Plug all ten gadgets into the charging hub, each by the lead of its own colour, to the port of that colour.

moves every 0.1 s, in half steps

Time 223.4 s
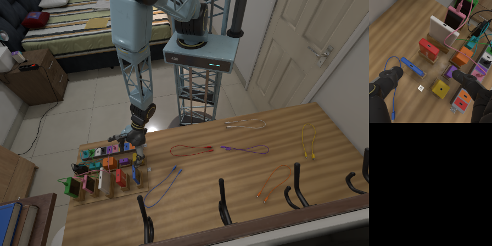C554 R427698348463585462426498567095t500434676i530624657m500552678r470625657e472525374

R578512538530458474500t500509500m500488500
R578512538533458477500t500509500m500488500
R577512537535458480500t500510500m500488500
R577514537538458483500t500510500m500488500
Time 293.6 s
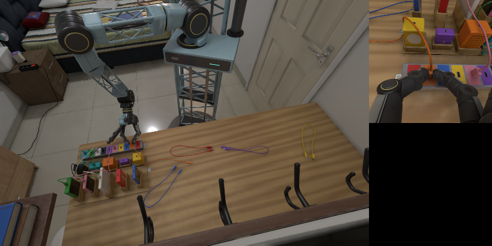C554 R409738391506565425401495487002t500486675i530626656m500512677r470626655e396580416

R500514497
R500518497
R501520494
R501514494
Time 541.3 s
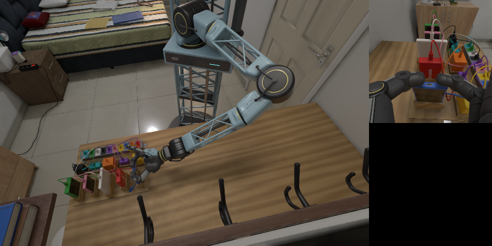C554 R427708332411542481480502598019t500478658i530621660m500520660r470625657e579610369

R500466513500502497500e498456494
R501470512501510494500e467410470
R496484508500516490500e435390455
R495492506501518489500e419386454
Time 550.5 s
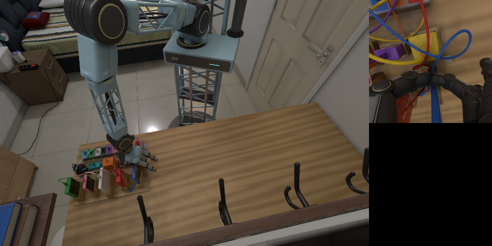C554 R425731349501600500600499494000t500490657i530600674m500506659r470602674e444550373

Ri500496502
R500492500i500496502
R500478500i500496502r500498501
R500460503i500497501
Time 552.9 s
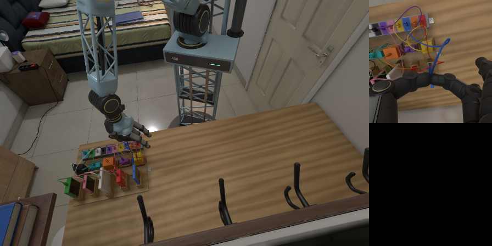C554 R428680360500600500600500500000t500490657i530595676m500506659r470597676e460507397

R563490529500476500500e530474512
R579510530502470499500
R588526528502468499500
R590544524502468499500
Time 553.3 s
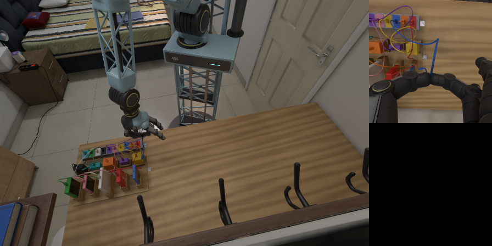C554 R445684366500600501598500522000t500490657i530595676m500506659r470597676e465504397

R589558520500468500500
R587568514500470500500
R578576513500472500500
R568580513499474498500
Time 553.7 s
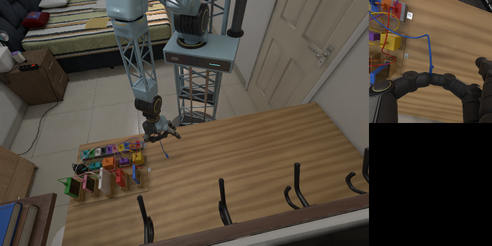C554 R463699370500600501590500543000t500490657i530595676m500506659r470597676e470513385

R557584512499476498500
R543582510500480500500
R532578508500484500500
R509574515500490500500
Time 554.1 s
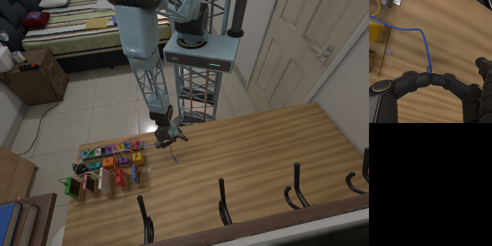C554 R472717372500600501583500555000t500490657i530595676m500506659r470597676e473529371

R484572522499494498500e460574471
R465572530e438576482
R454574535e432578487
R448572540e429578494
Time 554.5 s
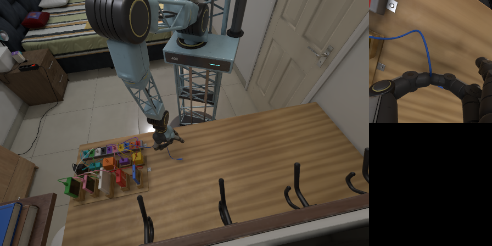C554 R464733378501600501582499557000t500490657i530595676m500506659r470597676e462546365

R443568541e428574502
R445562537e431566508
R453556534e443562508
R466546524e459548506
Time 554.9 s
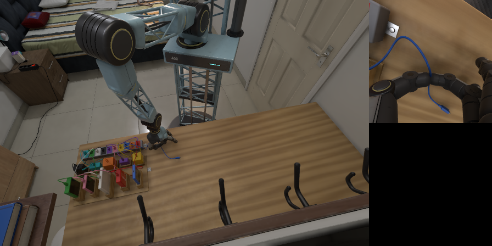C554 R453746386501600501582499557000t500490657i530595676m500506659r470597676e448561366

R479534516e477538503
R491520507e492522499
Re500508497
hold
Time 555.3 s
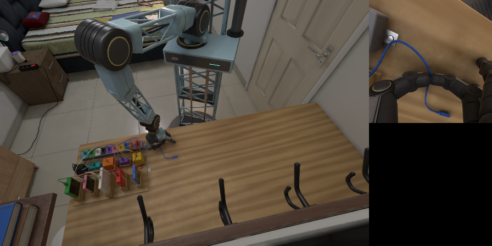C554 R451750387501600501582499557000t500490657i530595676m500506659r470598676e444566367

R501502502500500503500
hold
hold
R501500502
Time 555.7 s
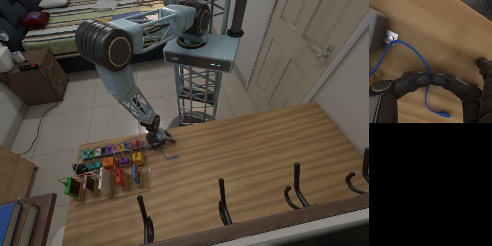C554 R451750388501600501582499557000t500490657i530596676m500506659r470598675e444566367

R500498500t500513490i500505498m500477482r500503498
R500496500t500500497i500511494m500495494r500515491
Rt500489502i500520488m500512500r500517490
R501494502t500486502i500521486m500516501r500521485
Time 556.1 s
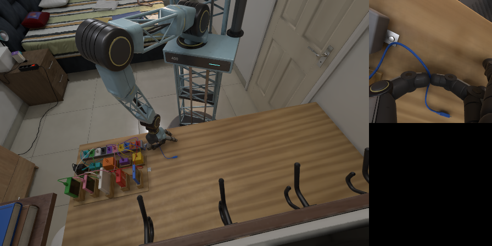C554 R451749388500600501582499557003t500485657i530609668m500511659r470612667e445566367

R501486502t500486502i500516489m500517502
R502470499t500492500i500511492m500510501r500509492
R500460497t500497499i500507495m500503500r500506495e499458516
R500472500m500499500e495470514
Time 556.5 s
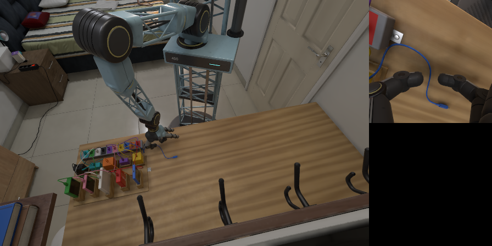C554 R451743387500600500582500557025t500475657i530624657m500523660r470624657e446560368

Rt500501500e496490505
Ri500501499
hold
R500498500
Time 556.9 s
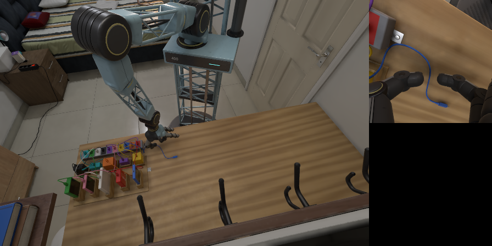C554 R451742388500600501582500557023t500476657i530623658m500522660r470625657e445559369

R504488495500506500500
R507478489503512500500
R509478483507526502500
R513482477510540503500
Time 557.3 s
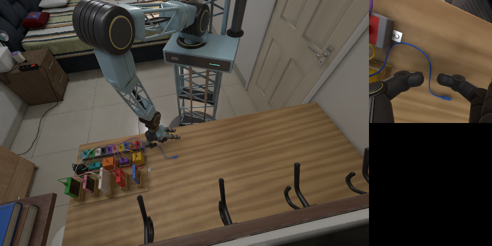C554 R453738385499600504590499544022t500476658i530623658m500522660r470625657e449554368

R514488476511550501500
R514490476513554500500
R513490477514556499500
R512490476514556499500
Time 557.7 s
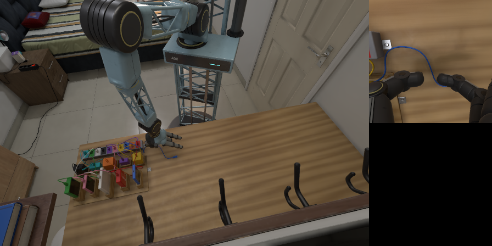C554 R456736380502599513600497504022t500476658i530623658m500522660r470625657e456552366

R511490479513556497500
R513492480514556495500
R510492480512556493500
R510492480511556491500e491502505
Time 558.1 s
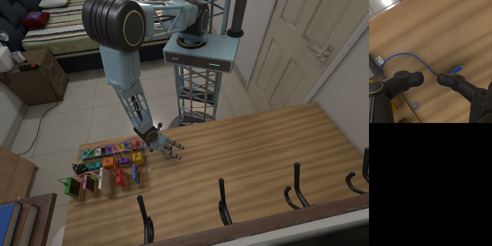C554 R459734376513597520592496462022t500476658i530623658m500522660r470625657e458551365

R510492480510556490500
R510492480510556490500
R510492480509556488500
R511494479506556488500
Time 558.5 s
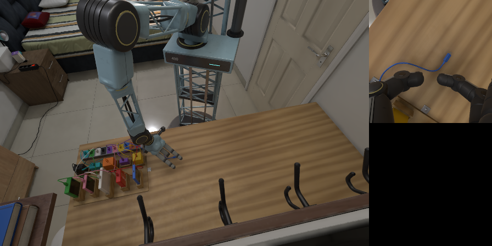C554 R461732371528594518567494426022t500476658i530623658m500522660r470625657e453551367

R513494480505556486500
R511494479505556486500
R511498479501550489500e448506530
R513504480500540490500
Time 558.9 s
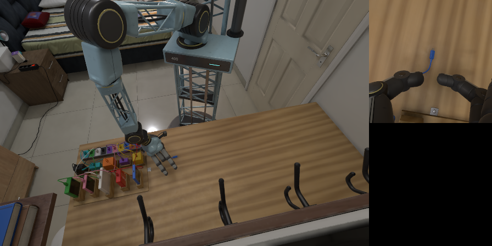C554 R465732366540591507533492406022t500476658i530623658m500522660r470625657e443553373

R511516484499524493500
R505524491
R502518496499502498500
hold
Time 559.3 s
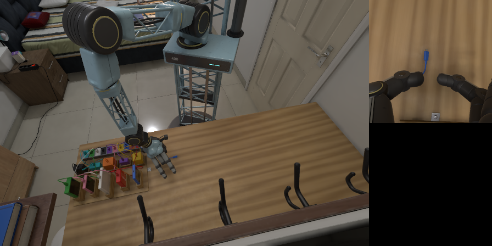C554 R466735364543590504525492404022t500476658i530623658m500522660r470625657e438557374

hold
hold
R501488502500508503500
R502476503499520506500
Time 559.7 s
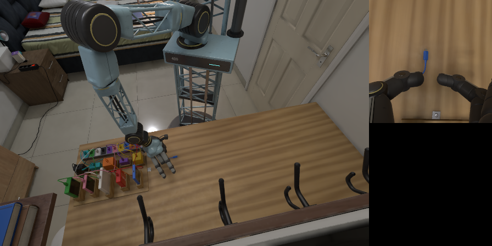C554 R466734364542591501521492403022t500476658i530623658m500522660r470625657e437556375

R502462503497532510500
R502458503499540511500
R502462503500538510500
R502470503501532507500
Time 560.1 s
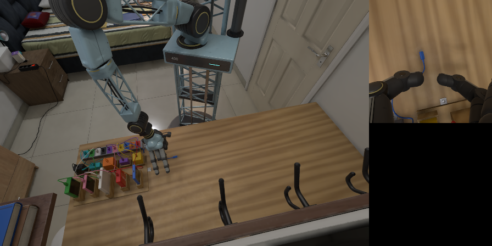C554 R466726365533594491495492400022t500476658i530623658m500522660r470625657e428548387

R502474503501528507500
R502476503501528507500
R502472503502534509500
R501468502502538509500e432516583
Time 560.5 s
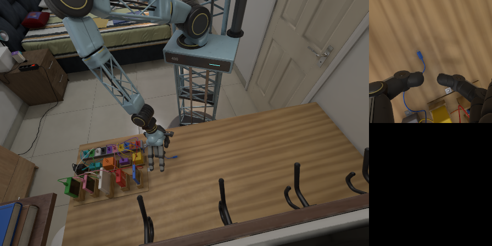C554 R467720365524596485472492404022t500476658i530623658m500522660r470625657e414547403

R503466500503542510500e447514569
R504464499504548512500e460514556
R506460501507554512500e480502533
R507460502507556512500e504486505
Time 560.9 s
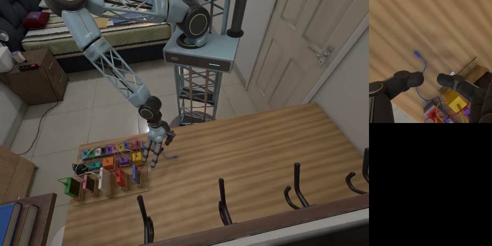C554 R467711365509598483439492421022t500476658i530623658m500522660r470625657e406549414

R508462501510556513500e517480487
R509462498513556510500e524478479
R507462499513558507500
R511464501513556507500
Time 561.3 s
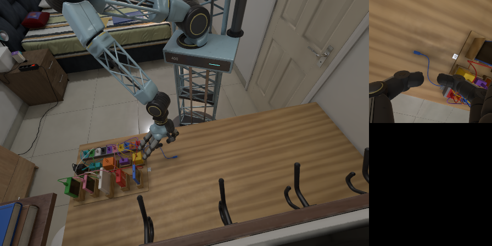C554 R468703365496599490412492454022t500476658i530623658m500522660r470625657e410544411

R514468502515556506500e532474473
R518476504516556505500e526488472
R521490507515556503500e520502470
R519512505517556502500e509524465
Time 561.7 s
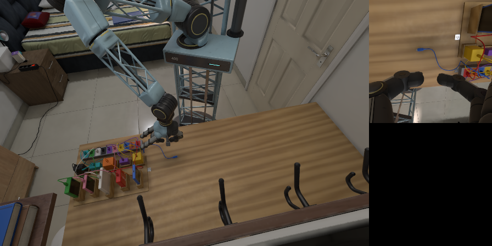C554 R472699367491599505401491494022t500476658i530623658m500522660r470625657e415541406

R515530503517556499500e499542466
R507538499516556498500e490550475
R503538500515556496500
R503538500515556493500
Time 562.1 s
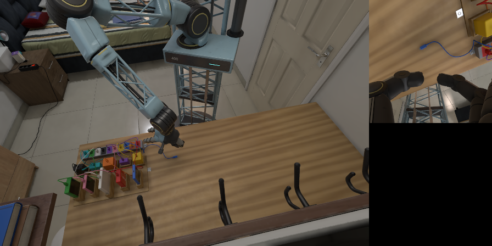C554 R474707368498598520407491535022t500476658i530623658m500522660r470625657e414551400

R502540499515556493500
R500542500514556492500
R498544501511556491500
R498544501510556490500
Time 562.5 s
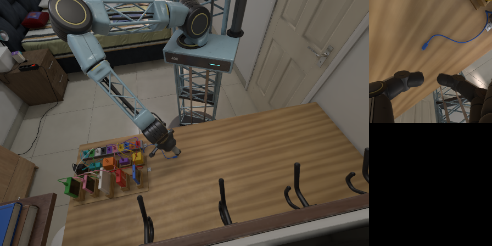C554 R474716368514595527430490570022t500476658i530623658m500522660r470625657e408563401

R498546501509556488500
R498550501507556487500
R498552504507554487500
R500550503503548488500
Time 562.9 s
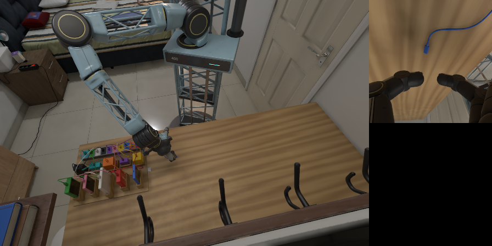C554 R475727368533591524463489592022t500476658i530623658m500522660r470625657e400576408

R500544503501536489500
R498540501501520494500
R500532500
R503518500
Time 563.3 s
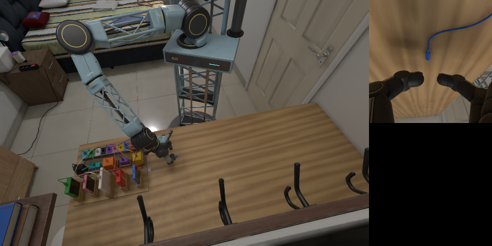C554 R475735368539590520475490596022t500476658i530623658m500522660r470625657e397586412

hold
hold
hold
R500528497
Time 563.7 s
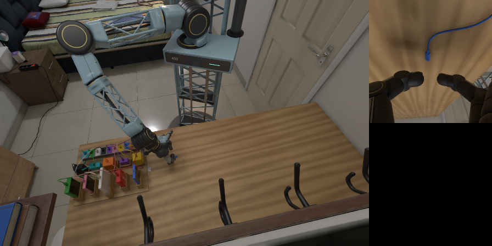C554 R475736368539590519475490596022t500476658i530623658m500522660r470625657e397586412

R500556500
R500568500
R499564498
R502548499
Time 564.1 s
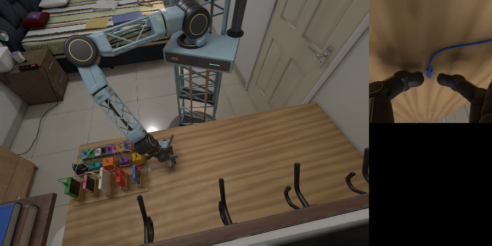C554 R475750368540590520475490596022t500476658i530623658m500522660r470625657e398597410

R501532502
R498516501
hold
hold
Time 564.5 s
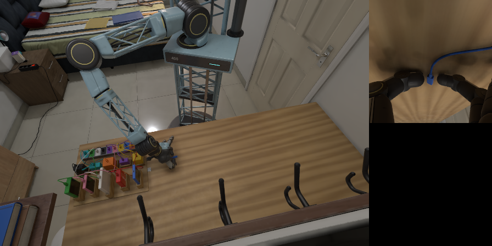C554 R475752368539590519475491596022t500477657i530623658m500522660r470625657e398600409

Rm500498500
Rt500503501m500495500
hold
Rt500503501m500495500
Rt500503501m500495500
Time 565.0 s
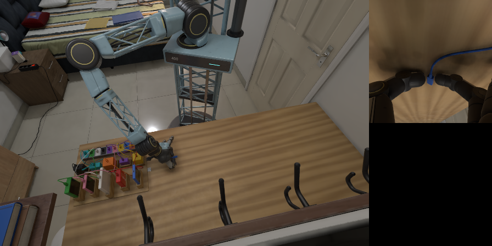C554 R475752368539590519475491596015t500479657i530623658m500517660r470625657e398600409

Rm500495500
Rt500503501m500495500
Rt500503501m500495500
Rt500503501m500495500
